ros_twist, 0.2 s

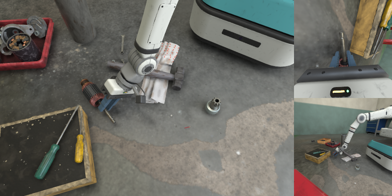R 707 -301 32, 61 -34 -71, 66 -27 70, 24. Camera 873 -23 646, -39 -25 -89, -52 86 -1

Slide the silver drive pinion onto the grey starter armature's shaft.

twist: {linear: {x: -0.034, y: 0.023, z: 0.053}, angular: {x: 0.10, y: -0.15, z: -0.25}}
gripper: {position: 0.024}
